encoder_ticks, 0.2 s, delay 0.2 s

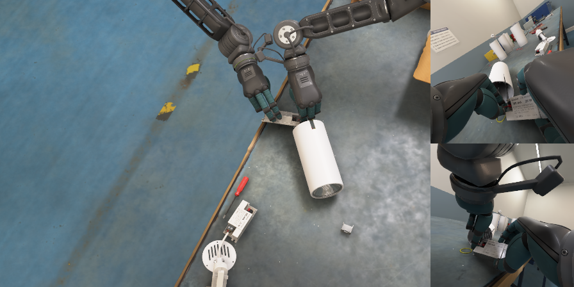R joints 38 8 -94 69 -74 -33 145, 470 198 35, 35 65 -67, 70 29 65, 34, tips 14 22 124, 23 71 125, 6 71 125, -10 43 56. L joints 26 45 -72 107 -11 -91 111, 458 272 28, 20 18 -96, -70 -66 -27, 0, tips 12 -42 124, 18 -49 125, 7 -45 63, -10 -43 56. Torso joints 409. Base. Camera 1242 498 1352, -42 -27 -87, -42 90 -8
2475,2136,976,2831,1211,1672,3699,34,14,22,124,23,71,125,6,71,125,-10,43,56,2344,2565,1233,3262,1927,1007,3312,0,12,-42,124,18,-49,125,7,-45,63,-10,-43,56,409,0,0,2048

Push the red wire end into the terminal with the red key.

2475,2133,976,2830,1210,1673,3699,19,18,51,115,22,56,121,6,58,121,-10,43,56,2346,2559,1234,3261,1927,1005,3310,0,16,-51,121,19,-39,121,7,-45,63,-11,-43,56,409,0,0,2048
